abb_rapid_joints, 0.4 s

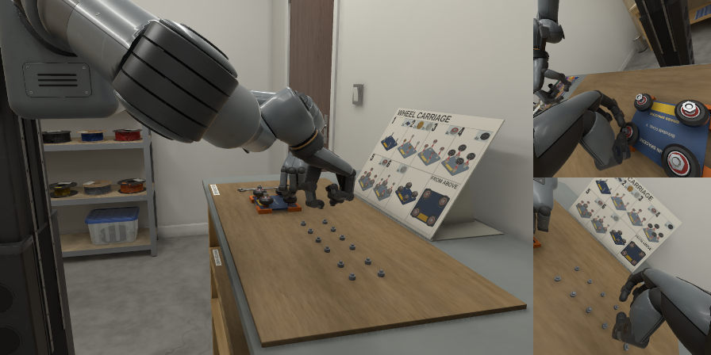R joints 38 61 -69 124 20 -63 73, 511 -111 998, 0 0 -100, 98 19 0, 8, tips 17 29 108, 25 64 109, 6 43 75, -13 40 66. L joints 40 47 -49 89 98 -82 -86, 506 156 947, 1 0 -100, 53 85 1, 2, tips 17 -32 107, 25 -57 109, 6 -45 64, -14 -42 56. Torso joints 809. Base. Camera 243 -835 1243, 19 95 -23, 98 -19 0
T_ROB_R: MoveAbsJ [38.5,60.5,-69.5,123.7,20.2,-63.1,72.7], vmax, fine, tool0;
T_ROB_R: g_MoveTo 8.3;
T_ROB_R: Set_thumb [17.3,28.8,107.9];
T_ROB_R: Set_index [25.5,63.7,109.2];
T_ROB_R: Set_middle [5.6,43.5,74.6];
T_ROB_R: Set_ring [-13.1,40.3,66.4];
T_ROB_L: MoveAbsJ [40.4,47.4,-48.7,88.8,97.9,-81.5,-85.9], vmax, fine, tool0;
T_ROB_L: g_MoveTo 2.1;
T_ROB_L: Set_thumb [16.8,-32.4,107.1];
T_ROB_L: Set_index [24.9,-57.1,108.8];
T_ROB_L: Set_middle [5.6,-45.0,63.6];
T_ROB_L: Set_ring [-13.5,-42.4,56.2];
Set_torso [808.9];
Set_base [0.0,0.0,0.0];

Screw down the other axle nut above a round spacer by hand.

T_ROB_R: MoveAbsJ [38.4,60.6,-69.4,123.6,20.3,-62.9,72.7], vmax, fine, tool0;
T_ROB_R: g_MoveTo 8.6;
T_ROB_R: Set_thumb [16.6,28.1,108.0];
T_ROB_R: Set_index [24.9,63.8,109.1];
T_ROB_R: Set_middle [5.6,43.5,74.7];
T_ROB_R: Set_ring [-13.2,40.3,66.5];
T_ROB_L: MoveAbsJ [25.0,57.7,-44.5,108.7,76.9,-51.9,-33.4], vmax, fine, tool0;
T_ROB_L: g_MoveTo 6.9;
T_ROB_L: Set_thumb [16.4,-29.4,107.1];
T_ROB_L: Set_index [24.9,-60.1,109.2];
T_ROB_L: Set_middle [5.6,-45.0,63.5];
T_ROB_L: Set_ring [-13.4,-42.3,56.5];
